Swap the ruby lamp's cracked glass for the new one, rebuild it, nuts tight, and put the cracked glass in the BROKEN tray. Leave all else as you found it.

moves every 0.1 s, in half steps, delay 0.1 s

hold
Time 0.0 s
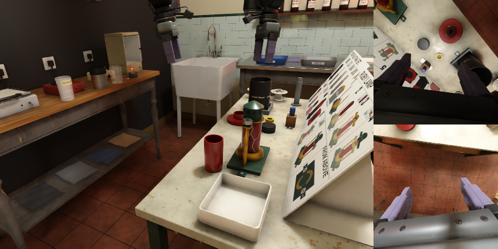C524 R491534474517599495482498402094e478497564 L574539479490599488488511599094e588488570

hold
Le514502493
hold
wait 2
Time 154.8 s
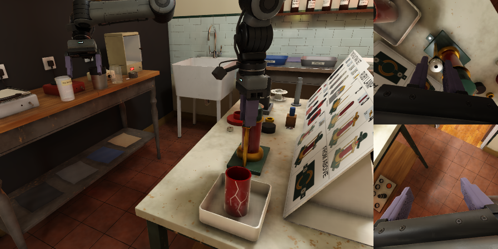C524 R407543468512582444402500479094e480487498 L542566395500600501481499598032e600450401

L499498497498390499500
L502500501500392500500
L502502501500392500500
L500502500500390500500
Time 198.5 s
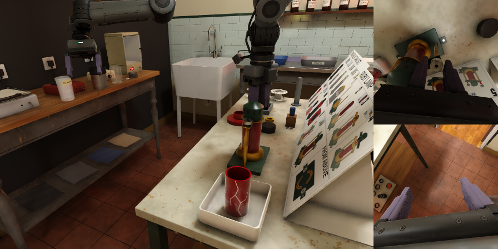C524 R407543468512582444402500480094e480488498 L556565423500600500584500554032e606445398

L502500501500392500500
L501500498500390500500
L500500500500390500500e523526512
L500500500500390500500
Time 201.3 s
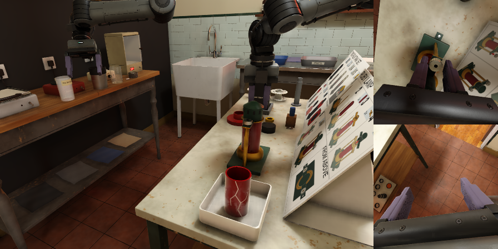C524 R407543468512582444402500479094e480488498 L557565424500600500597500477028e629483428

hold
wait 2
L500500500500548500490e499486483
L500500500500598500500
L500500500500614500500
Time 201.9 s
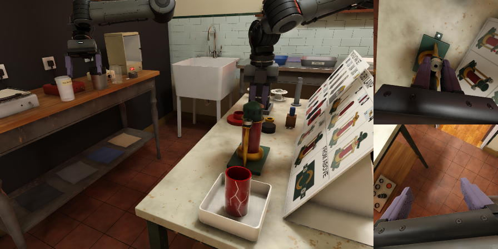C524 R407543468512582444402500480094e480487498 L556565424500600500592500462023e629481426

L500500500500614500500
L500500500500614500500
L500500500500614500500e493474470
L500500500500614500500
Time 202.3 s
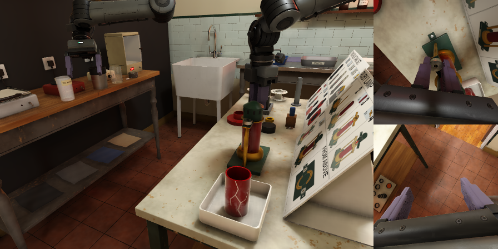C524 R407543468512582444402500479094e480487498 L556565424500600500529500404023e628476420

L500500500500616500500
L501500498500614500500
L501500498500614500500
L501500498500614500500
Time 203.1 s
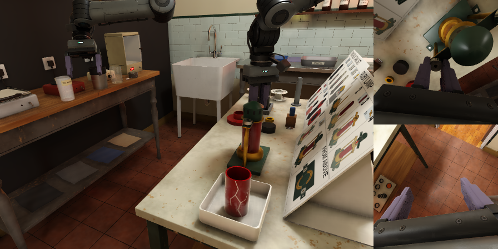C524 R407543468512582444402500480094e480487497 L557565424500600500401500490023e623465409

L499500497500616500500
L498500499500616500500
L498500499500614500500
L498500499500614500500e472468480
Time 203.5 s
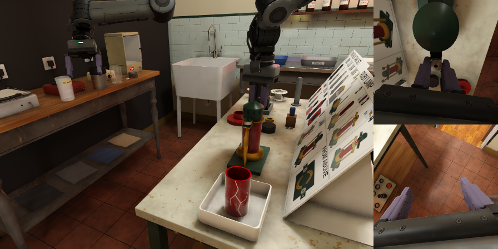C524 R407543468512582444402500479094e480487497 L557565424500600500429500571023e619459405

L498500499500616500500
L498500499500616500500
L500500500500500500500
hold
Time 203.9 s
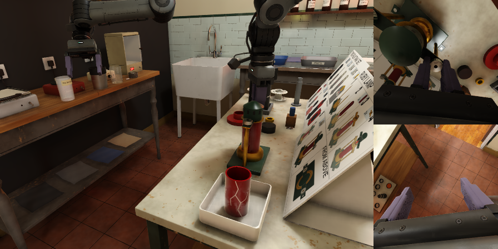C524 R407543468512582444402500479094e480487497 L556565424500600500508500600025e613453401

hold
hold
hold
L500500500500506500500
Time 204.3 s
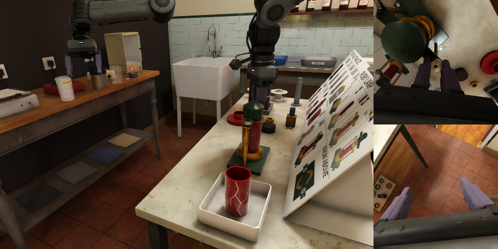C524 R407543468512582444402500480094e480487498 L557565424500600500487500599023e615455402

L500500500500538500500
L500500500500576500500
L500500500500592500500
L500500500500586500510
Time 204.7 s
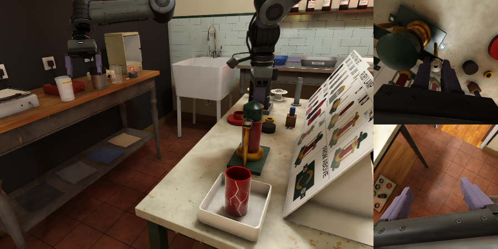C524 R407543468512582444402500479094e480487497 L557565424500600500524500597024e613453401

L500500500500552500500
L500500500500520500500
hold
hold
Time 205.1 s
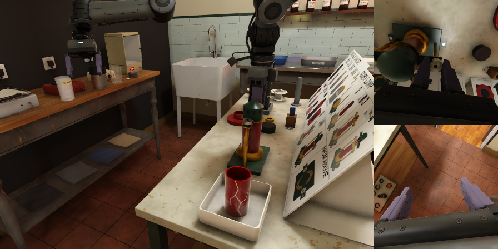C524 R407543468512582444402500479094e480487497 L557566424500600500553500585032e610450400

hold
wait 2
L500484500
L500466500499496502506e509476489
L500444496492478512500
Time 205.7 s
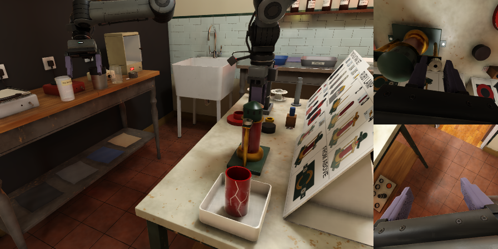C524 R407543469512582444402500479094e480487498 L557564424500600500554500584034e611449400

L504430493485456524527
L518430495480436539500
L526438493480428549540
L534464495486438544539e644508542
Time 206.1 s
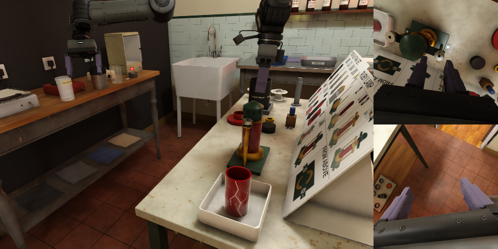C524 R407543468512582444402500479094e480487497 L558550423484598487524516596041e626443398

L534490495493454536500e629522559
L534502495495462534500e613524565
L536504492495462534500e593524567
L537510490497460538500e575530569
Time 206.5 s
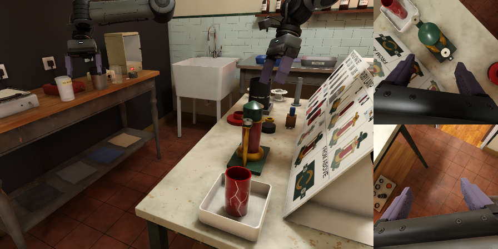C524 R407543468512582444402500479094e480487498 L566546422463588469475523594080e659448413

L538518489498460544500e552532560
L541522491499460547500
L543524492499466542500
L544528495499474535500
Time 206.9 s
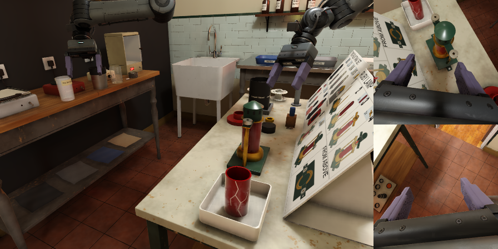C524 R407543468512582444402500479094e480487497 L573549420450575458446511584080e666453422

L533524497499484523500
hold
L503502499499498502500
hold
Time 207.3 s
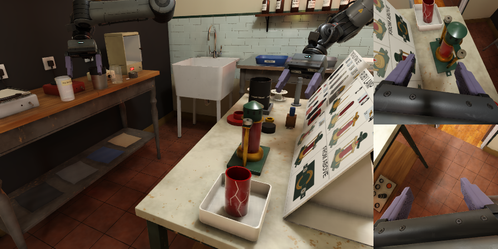C524 R407543469512582444402500479094e480487498 L580553419443566451435500576080e668457426

hold
hold
hold
hold
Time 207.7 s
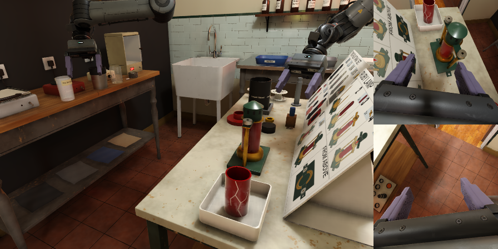C524 R407543468512582444402500479094e480487497 L580553419443565450434500575080e668457426

hold
hold
hold
hold
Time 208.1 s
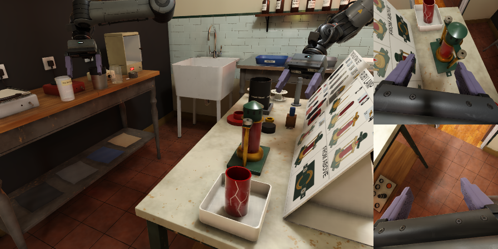C524 R407543468512582444402500479094e480487497 L580553419443565450434500575080e668457426

hold
hold
hold
hold
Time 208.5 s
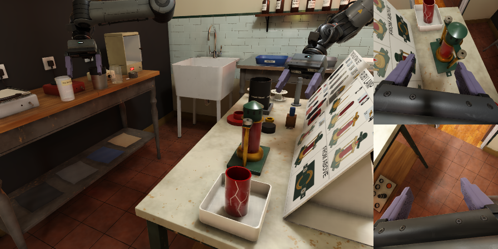C524 R407543468512582444402500479094e480487497 L580553419443565450434500575080e668457426

done
